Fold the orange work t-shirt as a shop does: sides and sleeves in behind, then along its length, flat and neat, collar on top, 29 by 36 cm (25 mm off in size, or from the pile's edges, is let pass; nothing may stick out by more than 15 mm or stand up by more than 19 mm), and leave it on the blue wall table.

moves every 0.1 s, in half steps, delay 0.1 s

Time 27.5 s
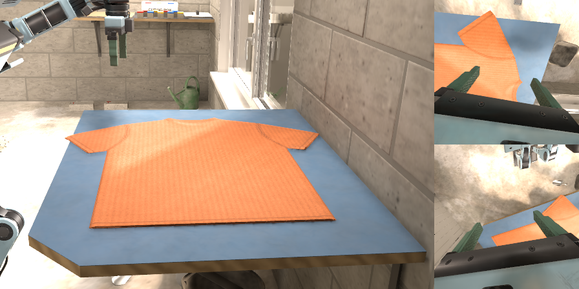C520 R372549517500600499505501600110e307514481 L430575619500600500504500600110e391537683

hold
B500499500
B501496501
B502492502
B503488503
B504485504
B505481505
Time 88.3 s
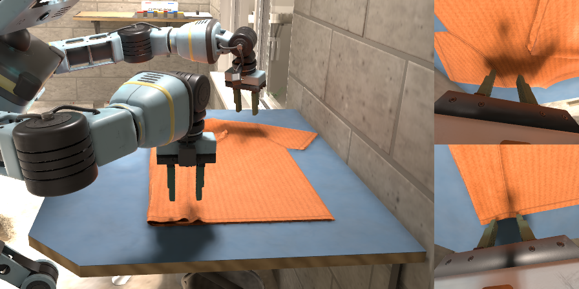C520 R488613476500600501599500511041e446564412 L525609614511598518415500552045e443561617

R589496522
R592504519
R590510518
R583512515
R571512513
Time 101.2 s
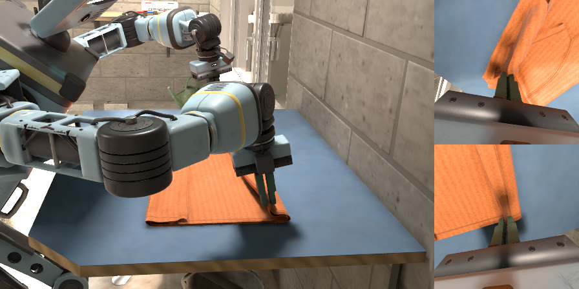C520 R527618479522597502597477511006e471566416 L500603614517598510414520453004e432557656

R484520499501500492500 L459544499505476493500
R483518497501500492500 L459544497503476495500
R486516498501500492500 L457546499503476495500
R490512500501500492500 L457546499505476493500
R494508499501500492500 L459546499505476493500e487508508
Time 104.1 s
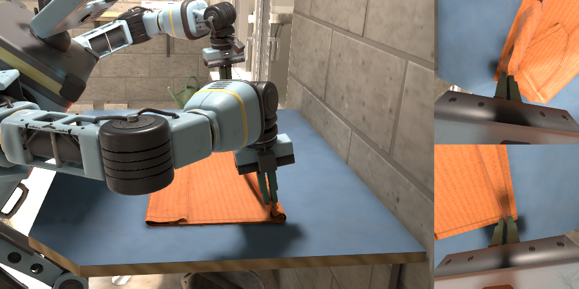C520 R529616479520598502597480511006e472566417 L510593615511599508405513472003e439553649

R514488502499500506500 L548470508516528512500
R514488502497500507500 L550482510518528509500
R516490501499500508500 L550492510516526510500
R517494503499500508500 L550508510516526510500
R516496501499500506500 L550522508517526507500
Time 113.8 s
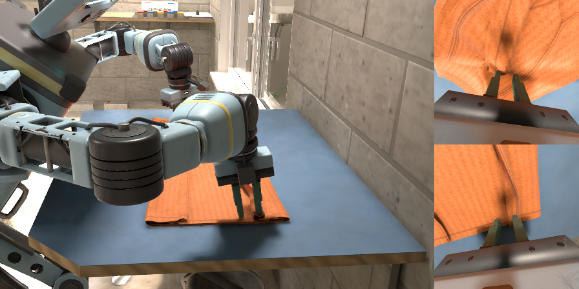C520 R518623478517599502598483511026e468568412 L477622607508599507426511434026e424565662

R465500498 L470502475497500505500
R467500497 L472500476
R471500497 L474500478
R475500498 L479500481
R486500498 L488500490
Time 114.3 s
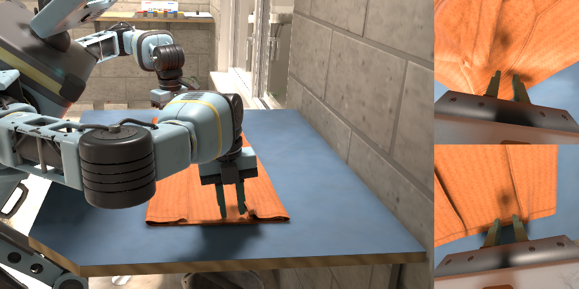C520 R509623478514599502598485511026e466567409 L470622600505600505425507434026e425565662

L495500497
hold
hold
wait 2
R504484499497498517500 L508484501495500505500
R510470500495498531481 L520468501489500510481
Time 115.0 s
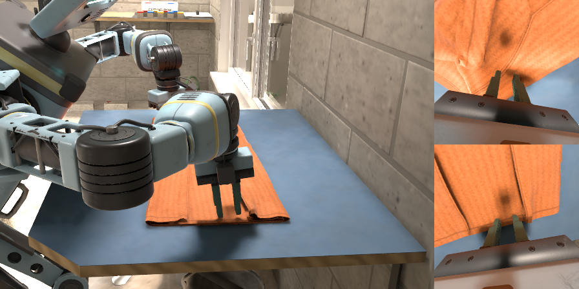C520 R508623478513599501599487511026e465567408 L469621599504600505425506434026e425565662

R531468503498498523500 L542468499491500508500e516484489
R547480504499500508500 L561478498e533482478
R558492505 L574488496
R558502505 L578498495
R552512506 L578508495
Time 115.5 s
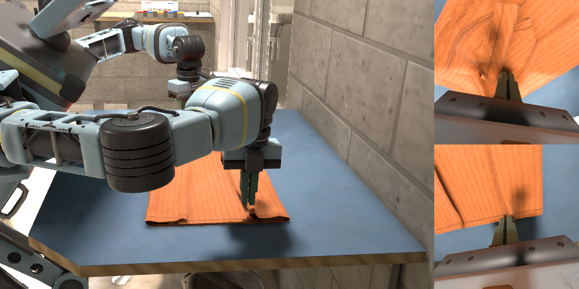C520 R519617478499600500599501512004e471565417 L483615599500600500425500434004e431562658

R543518503 L570516495
R527522502 L552522496
R510524500 L534526497
R502524500e500502500 L516528497
R500520500 L506526499
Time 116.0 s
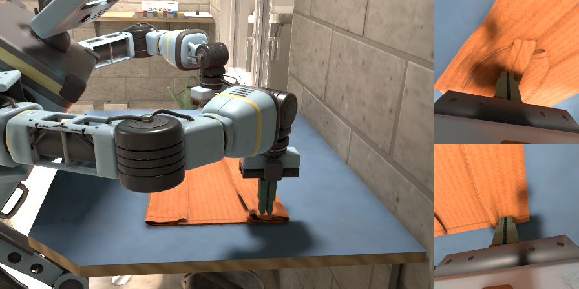C520 R526623479499600500599501512004e475568422 L498620598500600500425500434004e441564651

R500512500 L500516500
hold
R500502500 L500502500500500500497
hold
L500500500500500500505
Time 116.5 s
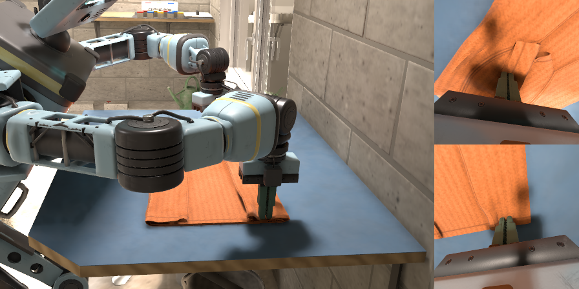C520 R526625479499600500599501512004e475568422 L498623598500600500425500434000e442565650

hold
hold
L500500500500500500497
hold
L500500500500500500506
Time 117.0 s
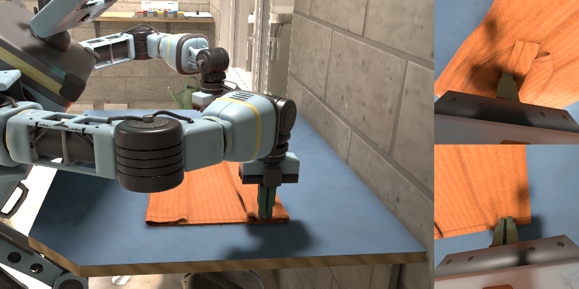C520 R526625479499600500599501512004e475568422 L498623598500600500425500434000e442565650

hold
hold
hold
R498500498500500500506 L491500491
R496498499502500500512 L481500485498500502500
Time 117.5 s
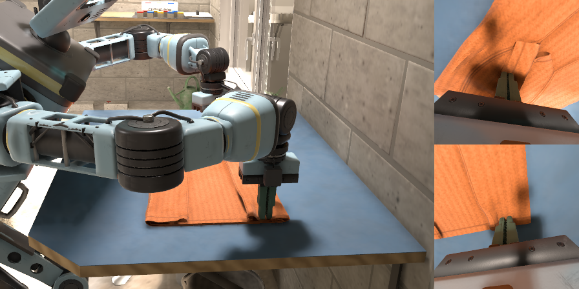C520 R526625479499600500599501512004e475568422 L498623598500600500425500434002e442565650

R494498499 L477498481
R492500499500500500506 L476498480500500500500
R492500499 L476500480e496490503
R492500499500500500506 L479500481
R492500499 L477498481
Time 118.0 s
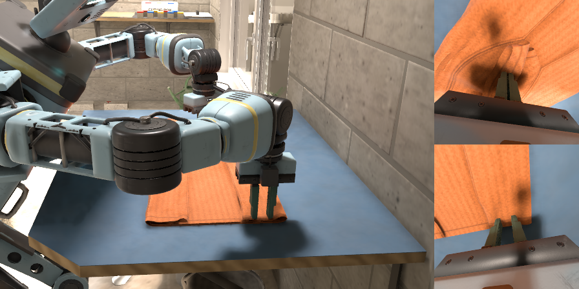C520 R524625479500600500599500512027e474568421 L491623593500600500425500434002e441565651

R494500499500500500506 L476498480
R494502499 L478498479
R493502497500500500507 L478498479
R491500497 L477500481
R492500499500500500506 L477500481
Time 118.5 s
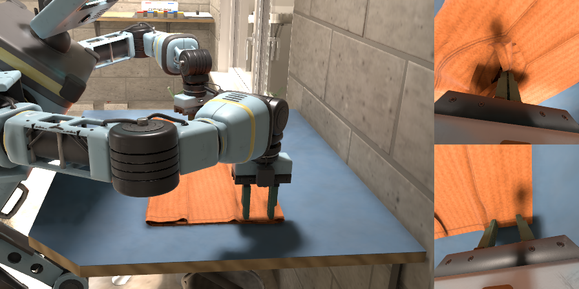C520 R522625478500600500599500512040e473568419 L485623587500600500425500434002e442564650

R494500501 L478500479
R494500499 L481498481
L486500488
hold
hold
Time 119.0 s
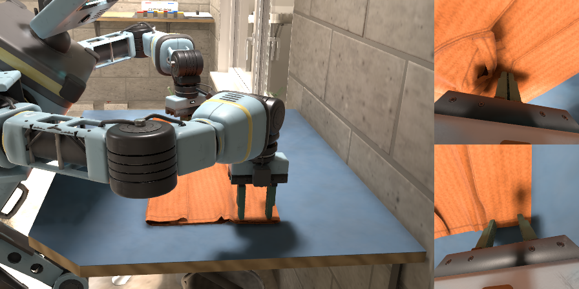C520 R521625478500600500599500512046e473568418 L481623583500600500425500434002e442563650

R500502500
hold
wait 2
R502502500 L498480498500484500500
R506502501 L498462498500470500540
R506502501 L502458502500464500540
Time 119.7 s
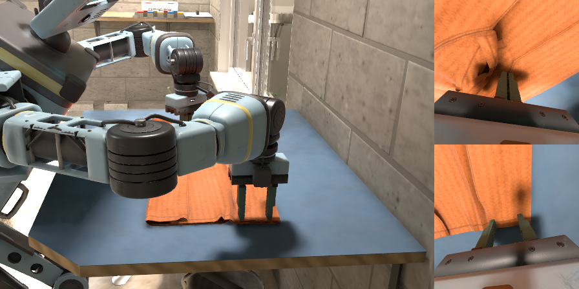C520 R521625478500600500599500512046e473568418 L480620583500600500431500428004e442563650

R506500501 L509464507500464500540
R508500501 L516474512500464500540e497478496
R508500501 L525482514500464500529e498484498
R508502501 L529488516500464500500
R506502499 L529494518500464500500
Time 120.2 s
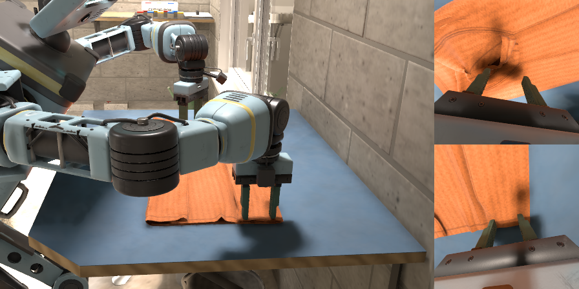C520 R523625478500600500599500512046e473568420 L484612586500600500458500409069e441558649

R508500501 L531498519500464500500
R508500501 L531502517500464500500
L529506516500464500500
R502500500 L527510514500464500500
R502494500 L524516512500464500500
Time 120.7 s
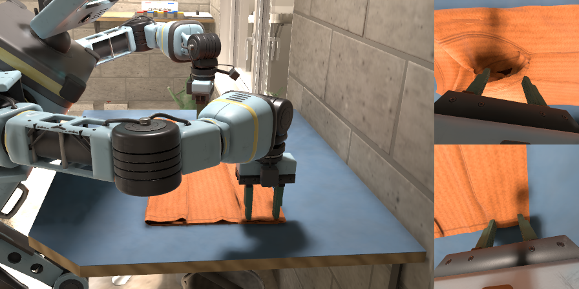C520 R525625479500600500599500512046e474568421 L492613590500600500491500400069e442558649

R502484500 L522518511500464500500
R498474500 L519520507500464500500e505500495
R494464503 L515522506500464500500
R489458506 L509522505500466500500
R483456509 L504524501500468500500
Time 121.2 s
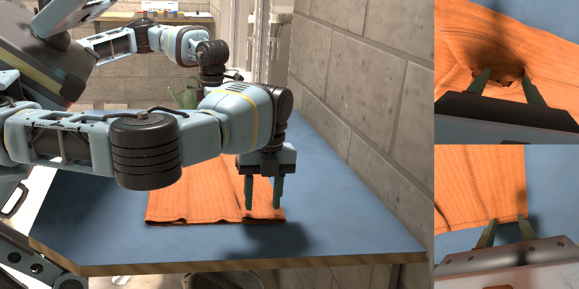C520 R524619479500600500599500512046e474566421 L497618593500600500525500403069e444560647

R480458513 L500522500500480500500
R476464516 L500520500500492500500
R473472521 L500516500
R475478520 L500512500
R486486512
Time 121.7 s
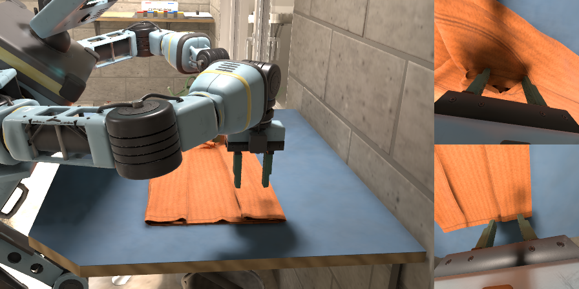C520 R518609483500600500599500512046e473562421 L498623593500600500537500407069e444562647

R494494503 L500502500
hold
hold
L489500494
L480502487502500498500
L475500484
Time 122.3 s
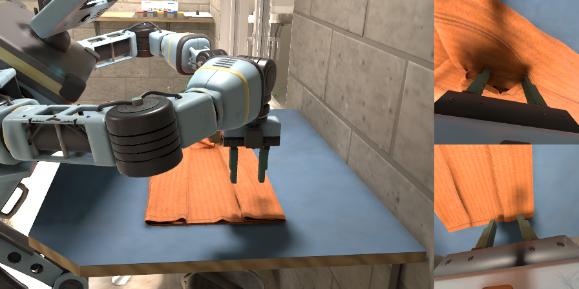C520 R517608484500600500599500512046e473561421 L497624592500600500537500407069e444562648

L475500486
L475500486
L475500484
L475500484
L475500486
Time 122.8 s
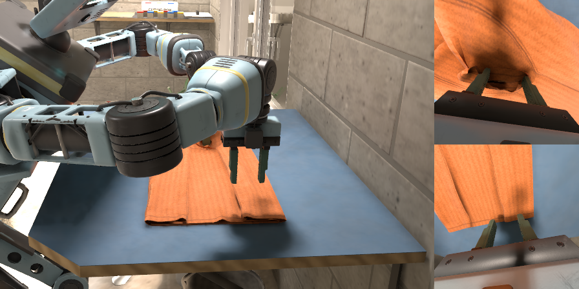C520 R517608484500600500599500512046e473561421 L490624588501600500537500407069e443562648

L475500486e496490501
Re498492500 L477498483
L477498483
L475498484
L475498484
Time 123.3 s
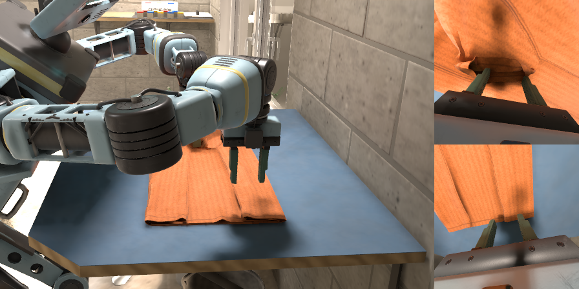C520 R517608484500600500599500512046e473560421 L483623583501600501537500407069e443560648

L477498485
L486500490
L495500497
hold
hold
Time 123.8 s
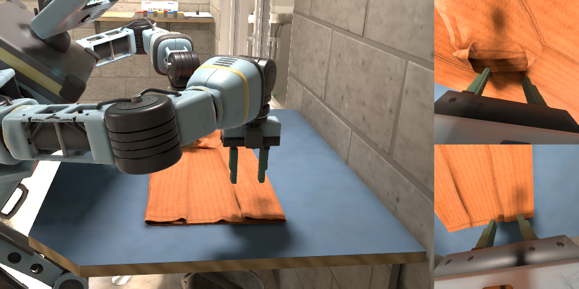C520 R517608484500600500599500512046e473560421 L479623581501600500537500407069e443560648

hold
L503482504498492502481
L505466507498484502460
L516466524500486500460
L528478538500494500460
L536492549
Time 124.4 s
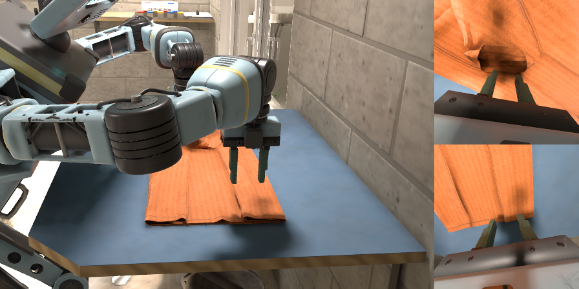C520 R517608484500600500599500512046e473560421 L482617584500600500545500411031e442558649

L536506549
L528518538
L521524527
L510526515
L505524505
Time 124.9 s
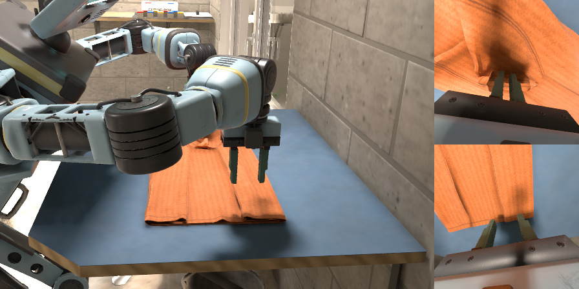C520 R517608484500600500599500512046e473560421 L489620594500600499545500411013e439561652

L502518502
L500512500
L500508500500500500497
L500504500500500500494
L500500500500500500494
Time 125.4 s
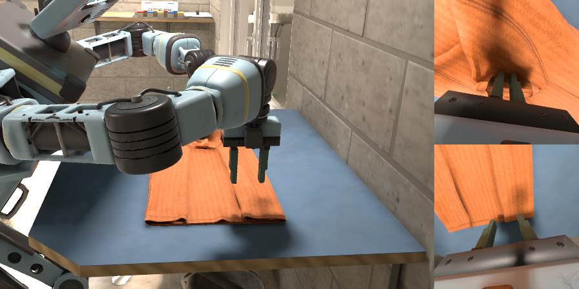C520 R517608484500600500599500512046e473560421 L490624595500600500545500410013e439563652

L500500500500500500494
hold
L500500500500500500504
hold
hold
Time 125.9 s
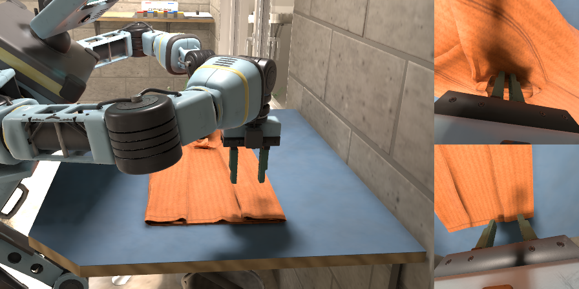C520 R517608484500600500599500512046e473560421 L490624595500600500545500410012e439563652

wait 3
L491500493e500494500
L484500486502500500500e500490498
L481500485
L481500485
L481498485
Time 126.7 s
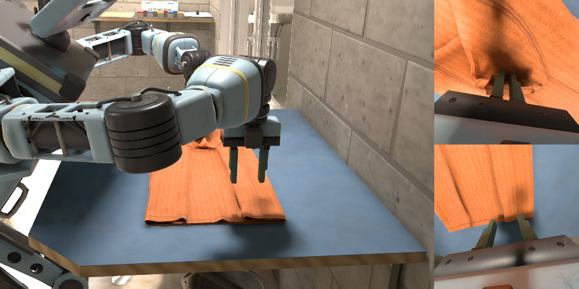C520 R517608484500600500599500512046e473560421 L487624593500600500545500411012e439562652

L481500485
L481500483
L481500483
L481498485
L483498484
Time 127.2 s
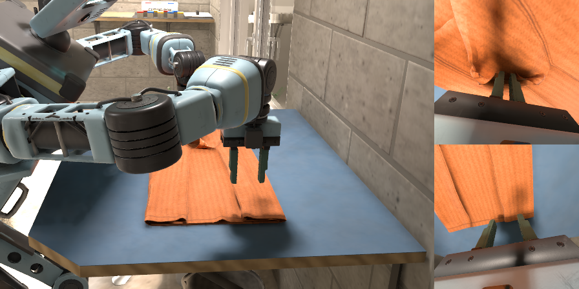C520 R517608484500600500599500512046e473560421 L482624588500600500545500410012e439562652

L481498485
L481498485
L484488486
L484474488
L484458499
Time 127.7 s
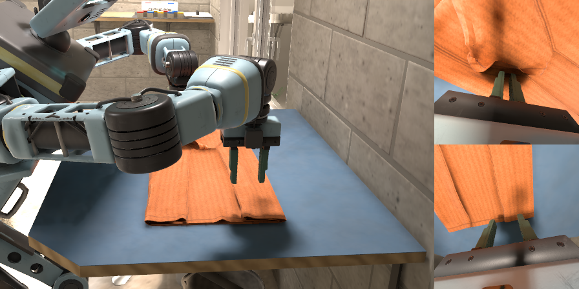C520 R517608484500600500599500512046e473560421 L477623584500600500545500410012e440561651

L485452508e483474507
L492468511
L497488505
hold
hold
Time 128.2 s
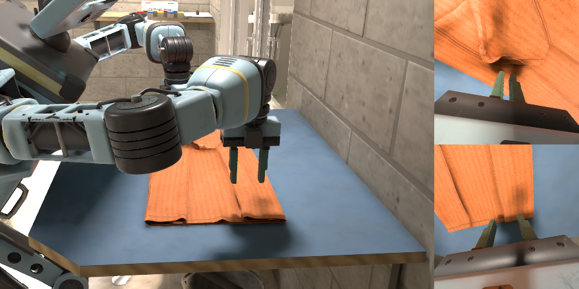C520 R517608484500600500599500512046e473560421 L474614585500600500545500410012e437557652

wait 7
B500501500
B499504499
B498508497
B498512495
B497516494
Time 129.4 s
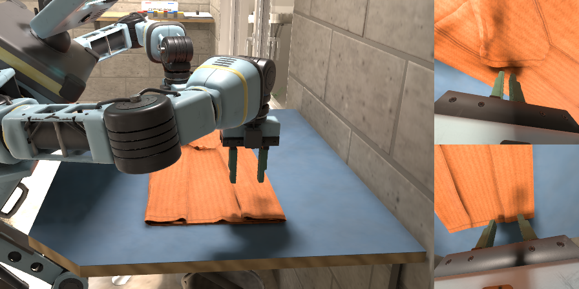C520 R516608485500600501599500511046e472560422 L474614586500600500544501410012e437557653

B497520493
B496523492
B496525491
B495528490
B495531489
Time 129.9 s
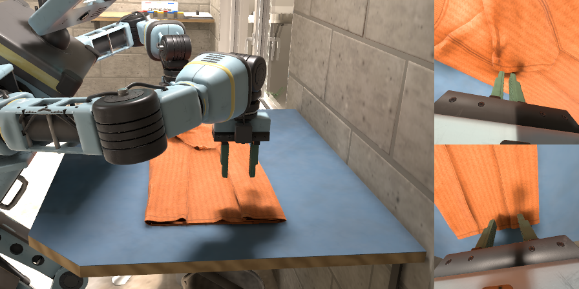C520 R512608492500600500600500509046e466560430 L473614594500600500542500409012e438557662

B495533488
B495535487
B494537487
B494538487
B494539487
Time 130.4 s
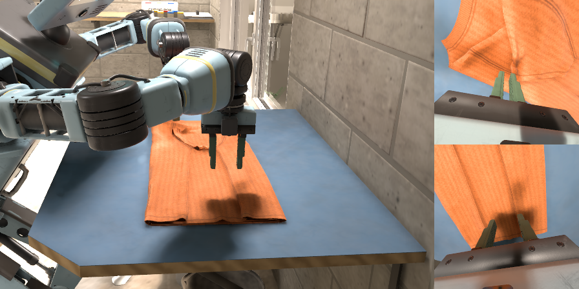C520 R506608503500600501600500504046e457560444 L471614607500600500538501407012e439557677

B494539486
B493539486
B493539486
B494538486
B495537487
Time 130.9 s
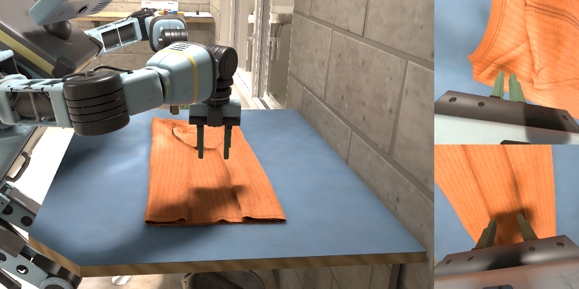C520 R499608517500600500600500499046e447560460 L469614623500600500533500406012e442557694

B495535487
B494533488
B494531489
B495528490
B496526491
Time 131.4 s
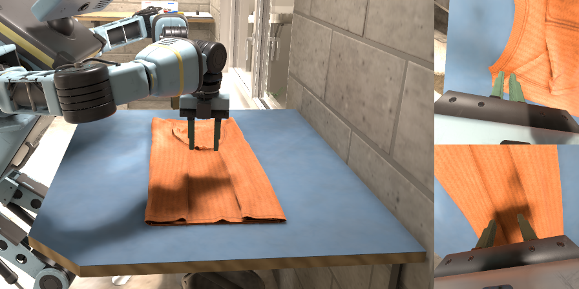C520 R493608530500600500600500494046e440560475 L469614636500600500528500404012e445557709

B497523492
B497519493
B497516494
B498512495
B499508497
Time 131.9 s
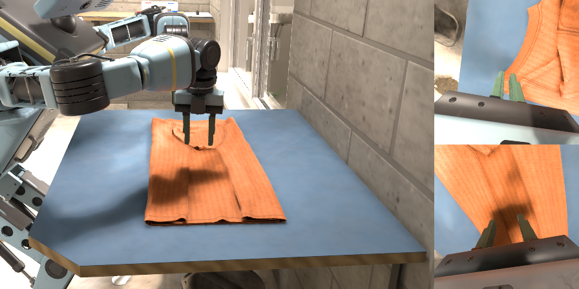C520 R490608537500600500600500491046e435560484 L469614645500600500525500403012e447557718

B499505499
hold
hold
hold
hold
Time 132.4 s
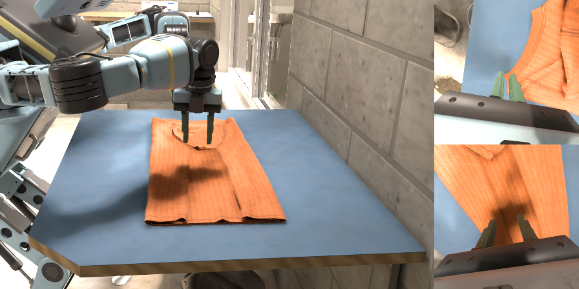C520 R490608539500600500600500491046e434560487 L469614647500600500525500403012e447557720

hold
R490502526500486500497 L518500497500502500532
R478502550500472500500 L537498492500504500500
R475504561500466500500 L545498491500504500500
R475504561500466500500 L545500491500504500500
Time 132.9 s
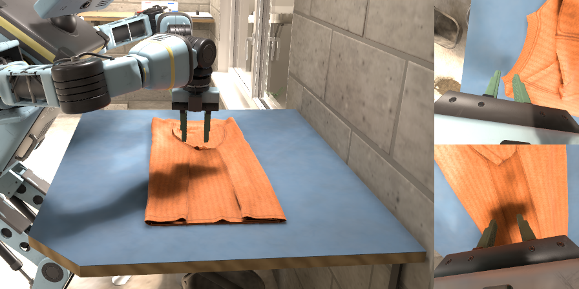C520 R488608544500600500600500501043e436560488 L473614646500600500524500403034e449557718

R473504561500466500500 L543500489500504500500
R475502559500466500500 L543498491500504500500
R475504559500466500500 L545498491500504500500
R475504561500466500500e522494535 L545498491500504498500
R475504561500466500500e522494535 L545500489500504498500
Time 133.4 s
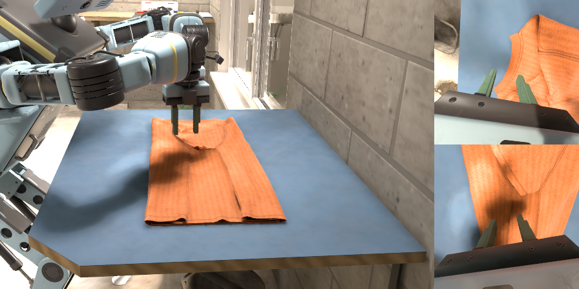C520 R481609561500600500595500532043e441560495 L485613644499600501520501402044e453558713

R475502559500468500500e520496535 L543498491498504500500
R473504561500466500500e523500539 L543498489500504500500
R475504561500466500500e521498539 L545498491500504500500
R475502559500466500500 L545498491
R475504559500466500500 L543500491500504498500
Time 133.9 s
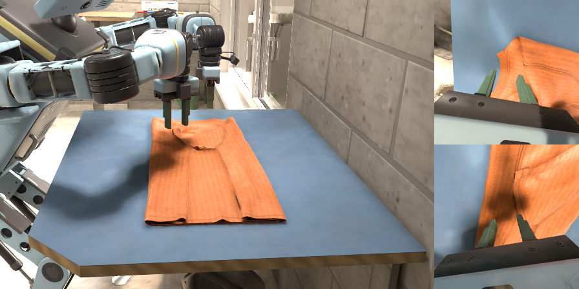C520 R475610577500600500580500560043e447559506 L497613641499600500516500401044e457558706

R475504561500466500500 L543500491500504498500
R475504561500468502500 L543500491500504500500
R475504559500468502500 L545498491500504500500
R475504559502466500500 L541498489
R475502561502466500500 L525500494500502498500
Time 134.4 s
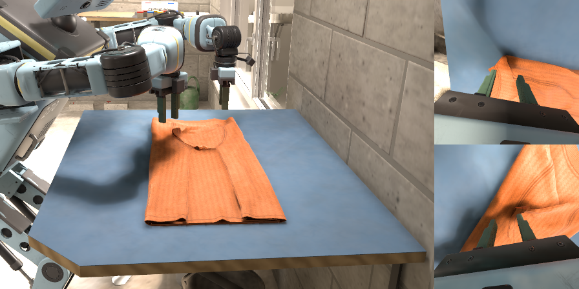C520 R468611593500600499557501582043e452560519 L509613638499600500513500401044e461559698

R475502561500466500500
R475504561500466500500
R475504561500466500500e507496556 L498500500500500500500
R475504561500466500500 L500500500
R475502559500468500500
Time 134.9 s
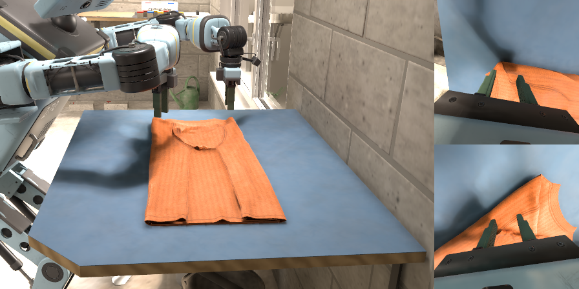C520 R461612610500600500528500596043e455560534 L512613638500600500512500401044e462559696

R475504559500466500500
R477504560502466500500
R475504561502466500500
R476502554500470500500
R485502535500482500500
